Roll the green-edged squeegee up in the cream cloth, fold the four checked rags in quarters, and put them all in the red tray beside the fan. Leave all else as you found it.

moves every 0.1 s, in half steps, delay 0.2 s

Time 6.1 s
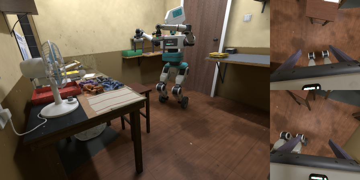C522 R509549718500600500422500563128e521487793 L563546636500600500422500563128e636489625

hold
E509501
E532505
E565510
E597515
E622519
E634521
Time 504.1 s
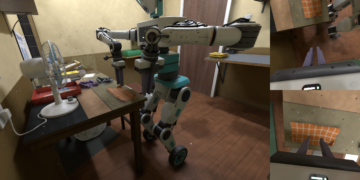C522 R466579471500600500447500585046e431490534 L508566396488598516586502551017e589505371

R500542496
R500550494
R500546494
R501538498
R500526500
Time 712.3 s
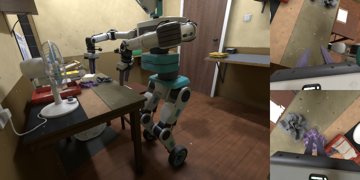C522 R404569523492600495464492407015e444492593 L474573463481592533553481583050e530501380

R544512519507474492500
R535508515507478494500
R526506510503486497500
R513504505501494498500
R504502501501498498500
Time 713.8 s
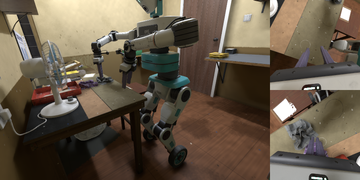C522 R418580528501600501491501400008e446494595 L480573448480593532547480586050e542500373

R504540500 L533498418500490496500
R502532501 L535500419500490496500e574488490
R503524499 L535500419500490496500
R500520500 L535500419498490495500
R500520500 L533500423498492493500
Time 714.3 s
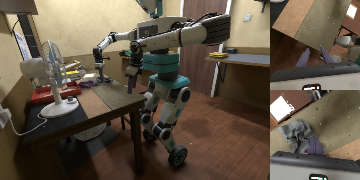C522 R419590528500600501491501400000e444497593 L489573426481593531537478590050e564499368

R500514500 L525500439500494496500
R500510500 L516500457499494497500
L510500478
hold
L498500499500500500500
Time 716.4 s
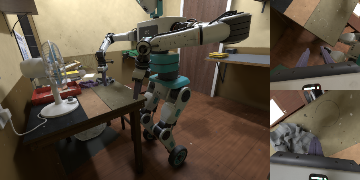C522 R428595515499600501491501400000e439499584 L496573409483594529530477593050e579498368

R535508441
R534508438
R532508437
R530508437
R530508437
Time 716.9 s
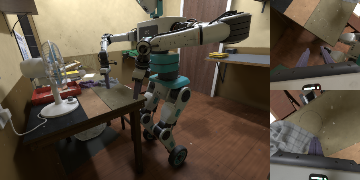C522 R437595499499600501491501400000e433501570 L496573409483594529530477593050e579498368

R530508437
R530508437
R530508437
R530508437
R528508436
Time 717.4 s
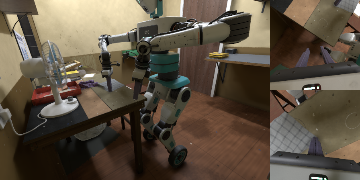C522 R445595481500600501491501400000e430503552 L496573409483594529530477593050e579498368

R528508436
R528508438
R528508436
R528508436
R528508436
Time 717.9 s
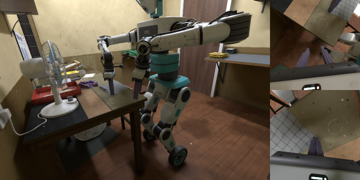C522 R452595464500600501491501400000e431506534 L496573409483594529530477593050e579498368

R528508436
R528508436
R527508440
R521508450
R515508465
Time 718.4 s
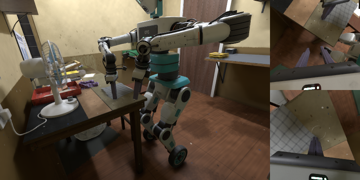C522 R459595447500600501491501400000e437509517 L496573409483594529530477593050e579498368

R509508482
hold
hold
hold
hold
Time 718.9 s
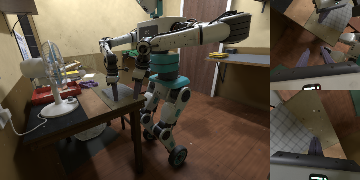C522 R461595441500600501491501400000e440510510 L496573409483594529530477593050e579498368

R502508501501502498500
R502508501501506498500
R502508501500508500500
R504508501500510500500
R504508501500512500500
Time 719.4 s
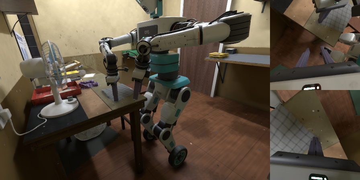C522 R461595440500600501488501401000e440510510 L496573409483594529530477593050e579498368

R505508504501514498500
R505510504501514498500
R505510504500512500500
R505508504500512500500
R503508503501514498500
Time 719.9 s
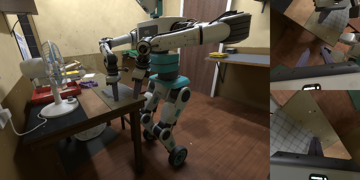C522 R462595440500600500476500403000e440510510 L496573409483594529530477593050e579498368

R503510503501512498500
R503510503500508500500
R503510503500506500500
hold
hold
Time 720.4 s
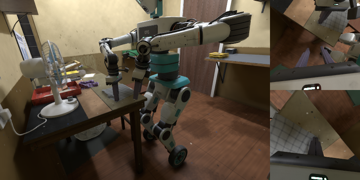C522 R462595441500600499467499406000e440511510 L496573409483594529530477593050e579498368

hold
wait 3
R502508501503498499500
R495508492503492499500
R488508481501486498500
R483508477501484498500
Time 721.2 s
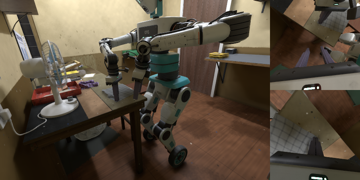C522 R462595440500600500468500405000e440511510 L496573409483594529530477593050e579498368

R482508474500484500500
R482508474500484500500
R483508477500484500500
R488508487500490500500
R495508496
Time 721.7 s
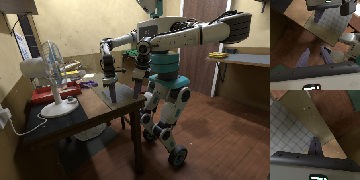C522 R458595434501600501482501402000e443511505 L496573409483594529530477593050e579498368

hold
hold
hold
hold
hold
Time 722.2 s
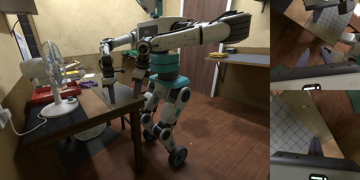C522 R457595433501600501485501401000e444511504 L496573409483594529530477593050e579498368

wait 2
R496500500500500500540
R496492500500500500540
R496480500497502501540
R493470506497506501540
R488466532499514502540
R484468558500522500524
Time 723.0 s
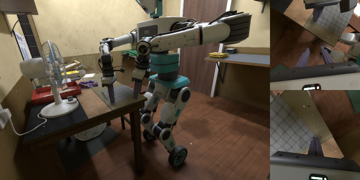C522 R457593433500600500484500401004e444510505 L496573409483594529530477592050e579498368

R481468572500526500500e461474569
R481468578501526498500e464472572
R480470580501526498500
R480474580503526499500
R483484573503524499500
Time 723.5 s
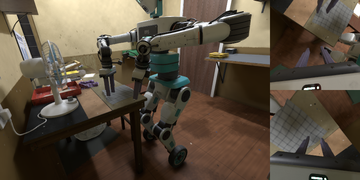C522 R452584448499600499465499406050e435504520 L496573409483594529530477592050e579498368

R485496567503520499500
R484500565502518501500
R484502565500518500500
R486502565501518498500
R486502565503518499500
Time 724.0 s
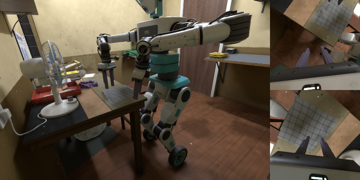C522 R448580467499600499446499416050e430502540 L496573409483594529530477592050e579498368

R484500565502518501500e503490561
R485500563500518500500
R488500549500514500500
R494502534503510499500
R496500516
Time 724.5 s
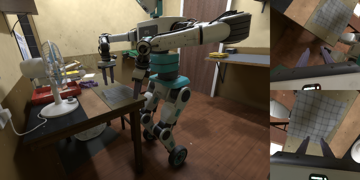C522 R444580485499600499432499427050e430501559 L496573409483594529530477592050e579498368

hold
R500500500500500500500
hold
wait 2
R501502498500500500496 L494502515496506499496
R503504499500502500500 L485504533492512499500
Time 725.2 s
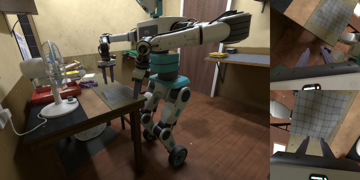C522 R443580490500600500429500430050e431501563 L496573409483594529530477593050e579498368

R503506499 L476506551488520498500
R504506500500504500500 L472506562485524499500
R504506500 L469506565484526498500e404492506
R504508500500504500500 L469508565484526498500e396488516
R504508500 L469508565484524498500e397490523
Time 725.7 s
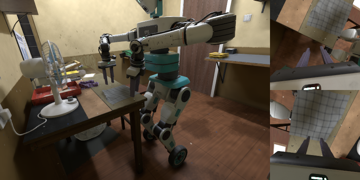C522 R443581489500600500427500431046e431501563 L492574419488596523542484589046e565498368

R503508499500504500500 L470508563485524499500e403496530
R504506500 L475512555488520498500e415502532
R504506500500504500500 L478518547493516497500e430506531
R505506498 L479520543494514498500e436506534
R505508498500504500500 L479520543493514497500e437504536
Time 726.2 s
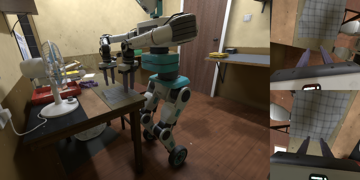C522 R445583489500600500425500434046e431502562 L484576437494599511561495579046e538496375

R504508500 L479520545493514497500
R504508500500504500500 L479520545493512497500
R503506499 L479520543493512497500
R503506497500504500500 L480518542493514497500
R503506499 L483514534494512498500
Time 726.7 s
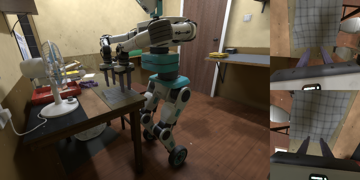C522 R446585489500600500423500436046e431504561 L478582449498600504571498570046e521498386

R503504499 L488510521496506499500
L494506511
L499502504500502500500
hold
hold
